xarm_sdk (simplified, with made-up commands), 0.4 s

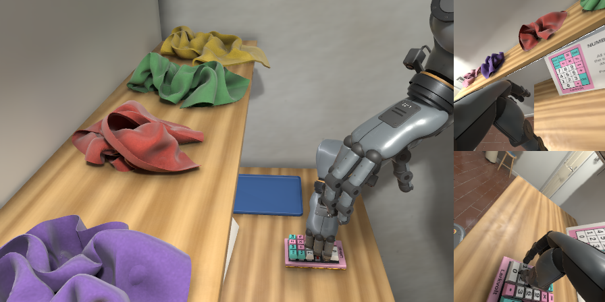R 388 -258 46, -6 -14 -99, 66 74 -14, 3, tips 17 32 123, 25 60 125, 6 43 73, -13 40 64. L 500 0 392, 0 0 -100, -100 0 0, 96, tips 17 13 122, 29 -106 123, 6 -107 125, -18 -107 121. Camera 825 399 715, -27 -84 -47, -95 32 -3
right.set_servo_cartesian([388.0, -258.3, 46.4, -171.9, 2.7, 138.8])
right.set_gripper_position(24)
right.move_thumb(16.6, 32.3, 123.4)
right.move_index(24.6, 59.6, 124.9)
right.move_middle(5.6, 43.5, 72.6)
right.move_ring(-13.1, 40.1, 64.4)
left.set_servo_cartesian([500.2, 0.0, 392.3, 180.0, 0.0, -90.0])
left.set_gripper_position(850)
left.move_thumb(16.8, 12.6, 122.0)
left.move_index(29.1, -106.0, 123.5)
left.move_middle(5.6, -106.9, 124.6)
left.move_ring(-18.0, -107.0, 121.0)

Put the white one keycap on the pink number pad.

right.set_servo_cartesian([387.9, -258.4, 46.3, -171.9, 2.7, 138.8])
right.set_gripper_position(23)
right.move_thumb(16.6, 31.4, 123.4)
right.move_index(24.6, 57.9, 124.3)
right.move_middle(5.6, 43.5, 73.0)
right.move_ring(-13.1, 40.2, 64.8)
left.set_servo_cartesian([499.9, 0.0, 392.1, 180.0, 0.0, -89.9])
